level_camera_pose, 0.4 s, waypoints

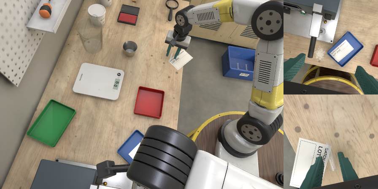R 245 831 622, 0 100 0, -95 0 33, 32. L 53 520 23, 0 100 0, 17 0 98, 110. Camera 863, 9 91 41, 100 -10 0
R561708405500600500405500533032 L513630256500600500517500598110

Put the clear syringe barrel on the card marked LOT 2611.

R562712406500600500405500532028
